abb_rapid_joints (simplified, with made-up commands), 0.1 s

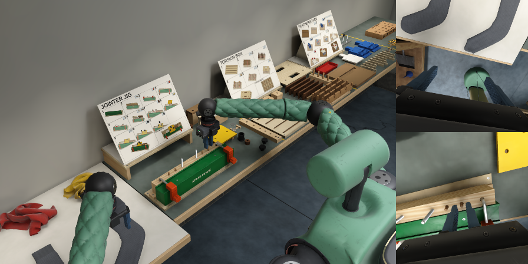R joints 85 44 -83 91 86 -93 47, 865 -249 115, 0 0 -100, -1 -100 0, 19. L joints 103 78 -86 121 101 -103 45, 600 450 273, 0 0 -100, 0 -100 0, 110. Torso joints 631. Base. Camera -220 821 1264, 60 -56 -58, -69 -72 -3
T_ROB_R: MoveAbsJ [85.2,43.6,-83.0,90.8,86.1,-93.2,47.3], v10, fine, tool0;
T_ROB_R: g_MoveTo 19.4;
T_ROB_L: MoveAbsJ [103.0,77.6,-85.7,120.9,101.0,-102.9,44.7], v10, fine, tool0;
T_ROB_L: g_MoveTo 110.0;
Set_torso [631.0];
Set_base [0.0,0.0,0.0];

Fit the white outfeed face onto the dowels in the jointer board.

T_ROB_R: MoveAbsJ [87.2,45.1,-83.0,92.7,87.8,-94.4,47.8], v150, fine, tool0;
T_ROB_L: MoveAbsJ [103.2,77.5,-85.5,120.8,101.2,-103.2,44.7], v30, fine, tool0;
Set_torso [627.6];
